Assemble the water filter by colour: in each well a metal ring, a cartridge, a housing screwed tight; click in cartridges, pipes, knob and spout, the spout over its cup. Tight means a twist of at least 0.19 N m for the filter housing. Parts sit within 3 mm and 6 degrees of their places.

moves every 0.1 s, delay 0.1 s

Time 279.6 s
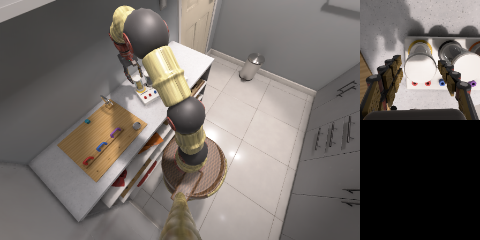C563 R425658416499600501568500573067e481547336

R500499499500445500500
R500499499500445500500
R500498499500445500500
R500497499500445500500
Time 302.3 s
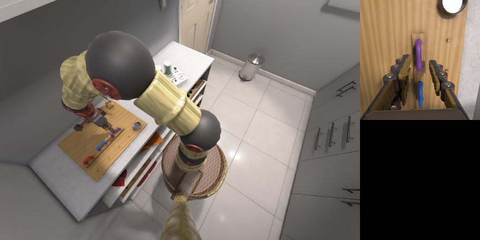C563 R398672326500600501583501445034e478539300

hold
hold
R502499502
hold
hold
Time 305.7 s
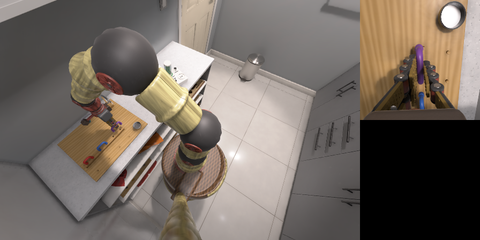C563 R404673335500600499582500442010e480539303

R537492544500504499500
R538492544501504499500
R538493545501504499500
R538493545501504499500
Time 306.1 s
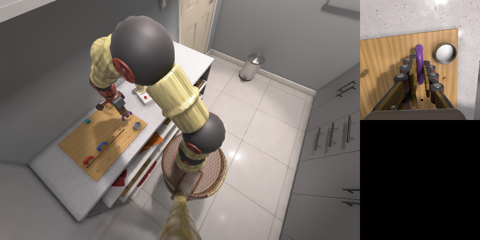C563 R418670353500600498578499437010e487537307

R537493545501504499500
R537493545501504499500
R538493545501504499500
R538493545501504499500
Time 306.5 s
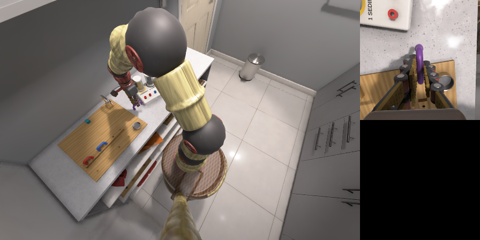C563 R433667371500600498574499433010e492537312

R537494545501504499500
R537494545501504499500
R537495545500504499500
R537496545501504499500
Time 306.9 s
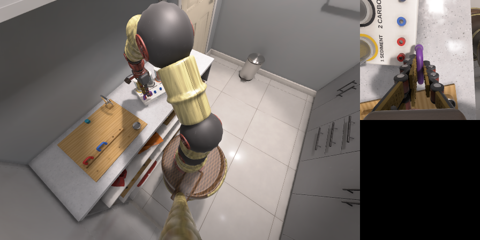C563 R448665390500600498570499429010e495537318

R538498545501504499500
R538498544501504499500
R537500545501504499500
R536502544501504499500
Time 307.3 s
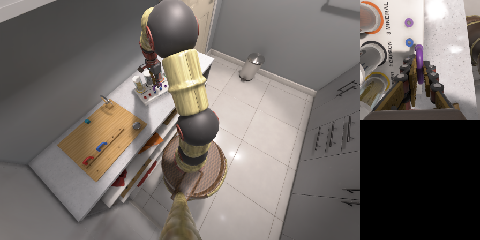C563 R463665409500600498566498425010e498540328

R532505539501504499500
R526508531501503499500
R516510519
R508511508
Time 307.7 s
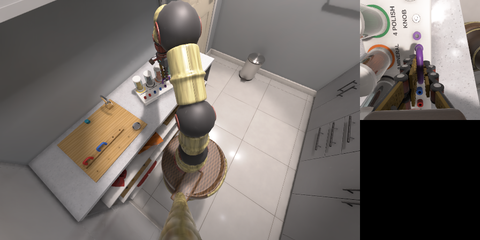C563 R476667425500600498562498421010e501545339

R502507501
hold
hold
hold
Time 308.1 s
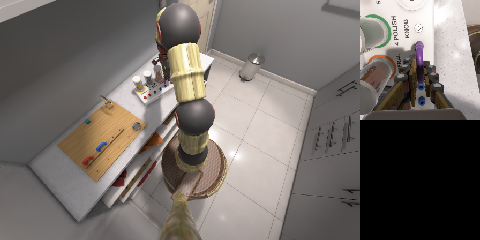C563 R478671427501600499561498421010e501547342

hold
hold
R499498498
R499498497
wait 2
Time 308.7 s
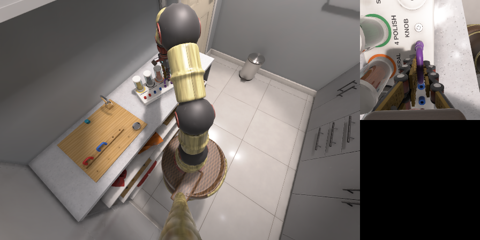C563 R478671427501600499561498421010e501547342

hold
R500502499
R501506499
R501508499
R501506499
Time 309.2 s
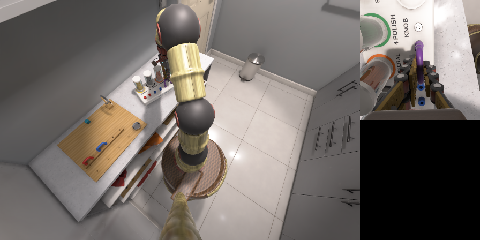C563 R478672427501600498562498421010e501547342

R500503498
hold
hold
hold
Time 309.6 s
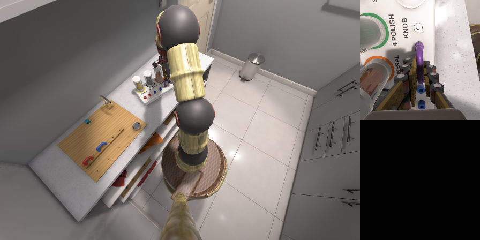C563 R478675427501600499561498421010e500548343

R500501499
R500505499
R500508499
R500508499
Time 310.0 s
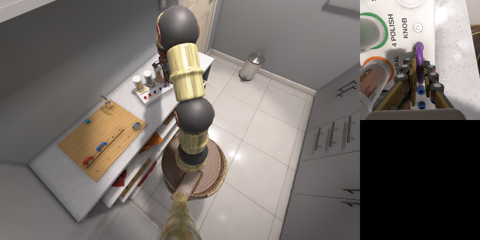C563 R478676427501600499561498421010e500548344

R500512498
R500515498
R500519498
R501521498
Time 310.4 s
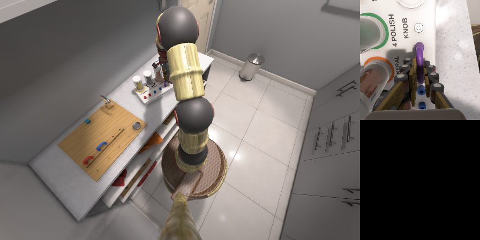C563 R477676429501600499561499421010e499549346

R500521498
R500520498
R500515498
R500508498
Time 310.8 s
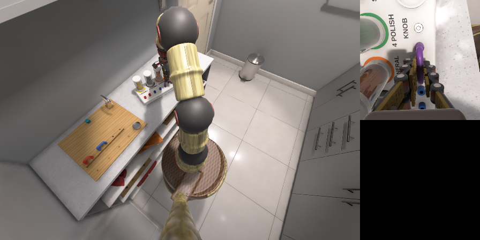C563 R477676429501600500561499421010e499549347

R500502498
R500497498
R500496498
hold
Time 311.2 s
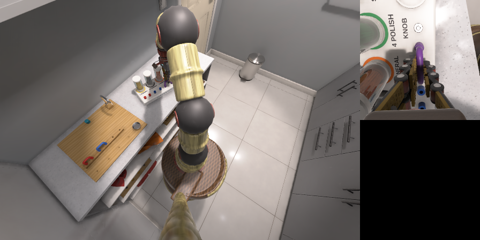C563 R478676427501600499562498421010e500549344

hold
R500497499500500500518
R500499499
hold
hold
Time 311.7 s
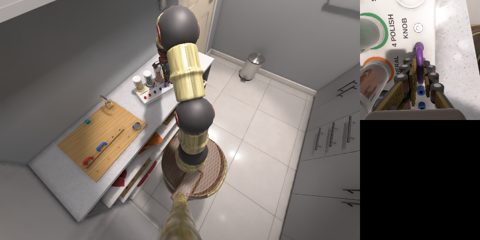C563 R478676427501600499562499421010e500548344

hold
R500499499
hold
hold
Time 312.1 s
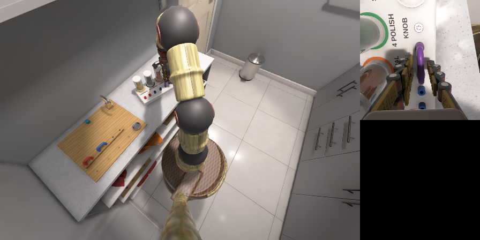C563 R478676427501600499562498421028e500549344

hold
R500491498
R500483498
R500476498
R498475495499500500506
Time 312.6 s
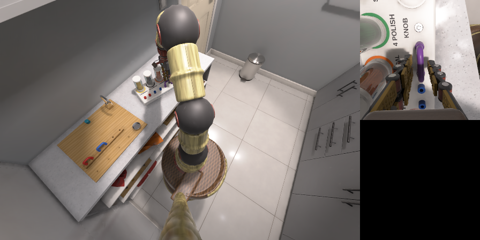C563 R478673427501600499562498421028e501547342

R491479487
R482485476500499500500
R474492465500497500500
R469495458500496500500
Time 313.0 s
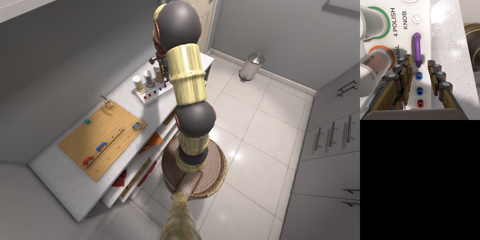C563 R474666422501600498562498421032e500544336

R467498455500497500500
R466499454500497500500
R466500454500497500500
R466499455500497501500
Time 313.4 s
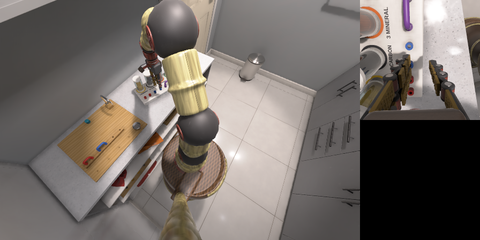C563 R461665405502600499566498425034e498539326

R466499455499496501500
R466499455499496501500
R466500454499497501500
R466500454499497501500
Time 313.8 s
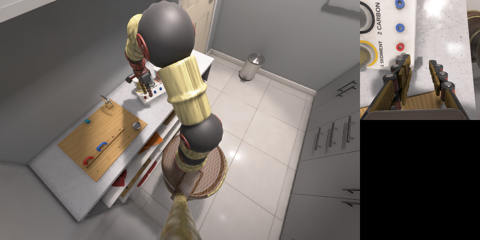C563 R446665387502600500570499428034e495537316

R465499455499497501500
R466499455499497501500
R466499455500496501500
R466499455500496501500
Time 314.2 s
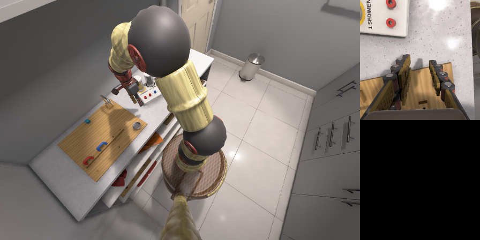C563 R432665368501600500573499431034e493536309

R466500455499497501500
R466500456499497501500
R466500456499497501500
R465499456499497501500
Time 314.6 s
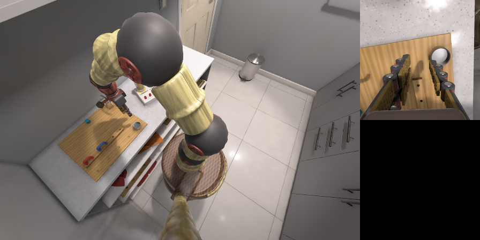C563 R418666350501600500576499435034e489535304

R466500456499497501500
R466500456499496501500
R466500456499496501500
R465499456499497501500
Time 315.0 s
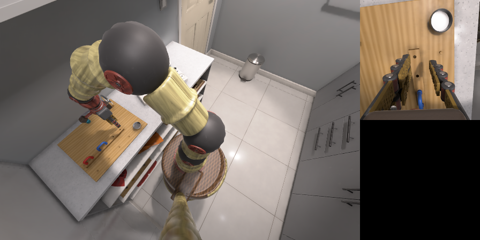C563 R404666331501600501579499439034e483536300

R465499456499497501500
R467500457499497501500
R471504462499497501500
R476507469499497501500
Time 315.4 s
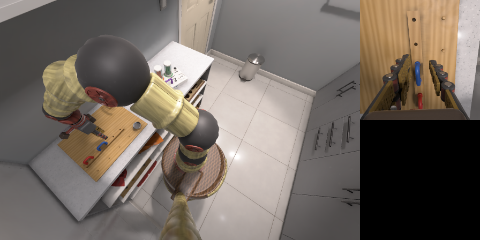C563 R390667313501600501582499442034e475539295

R485510481
R494511492
hold
R502501501
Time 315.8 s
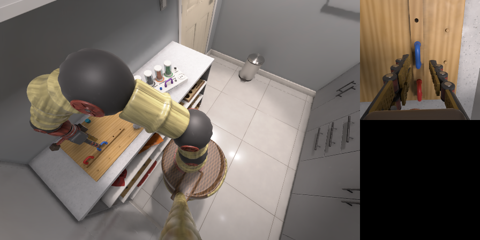C563 R383671304501600500583499445034e469542293

R501498500
hold
R500500500
R500505502
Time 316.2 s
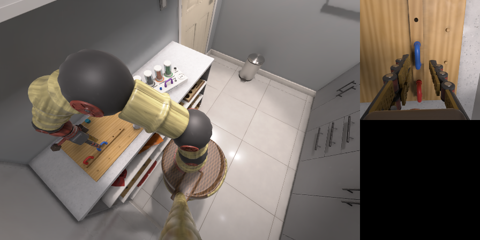C563 R383671303501600500583499445034e468542293

R500511503500501501500
R501519503
R501523502500501501466
R501521501500500500500
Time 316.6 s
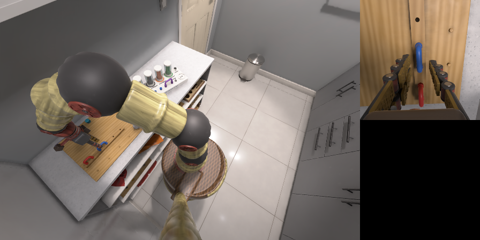C563 R382676304500600500583500444034e466544294

R501514500
R501505500
R502500500
hold
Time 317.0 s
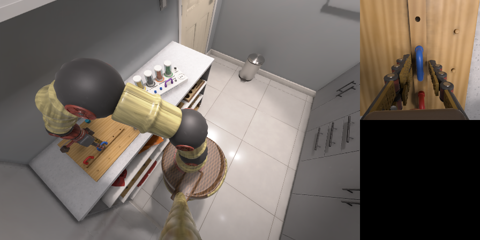C563 R383684304500600500583500444028e463546294

hold
hold
R501497501
R501491501
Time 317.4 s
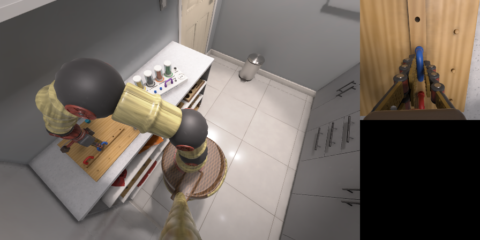C563 R383684304500600500583500444011e462546294

R501485500
R502482500
R502484500
R501490500
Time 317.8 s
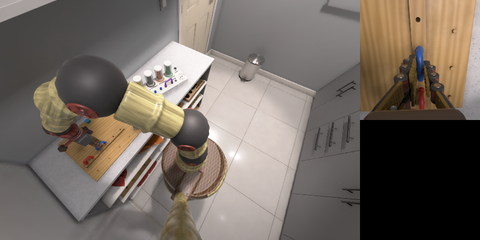C563 R383679304500600500583500444010e465545294

R501496500
hold
hold
hold
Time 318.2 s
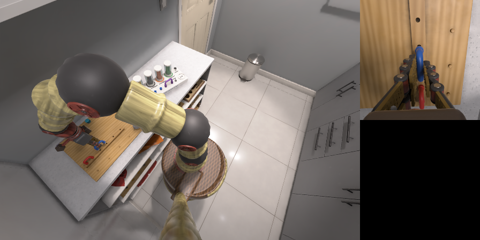C563 R382677304500600500583500444010e466544294

hold
R502498501
R503498502
hold
hold
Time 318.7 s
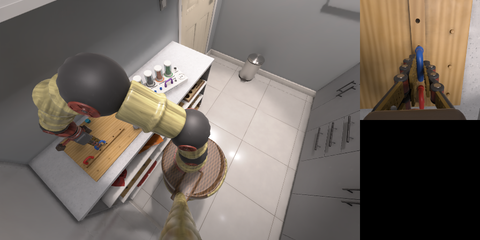C563 R383677305500600500583500444010e466544294

hold
R503493504
R507488509
R515486519500502500500
R522488528500503500500
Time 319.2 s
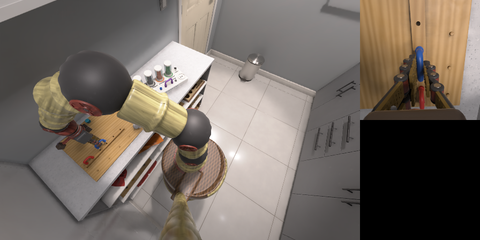C563 R384675307500600500583500444010e468543295

R528490537500504500500
R531491542500503500500
R533493545501503500500
R533494545501504499500
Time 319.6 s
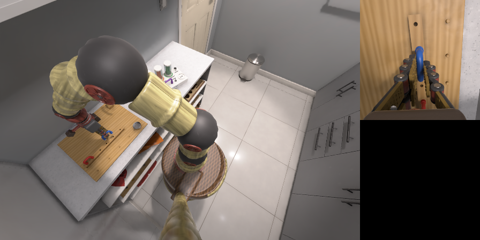C563 R394671321499600499580500440010e476539299

R533494544501504499500
R533494544501504499500
R533493545501504500500
R533493545501504499500
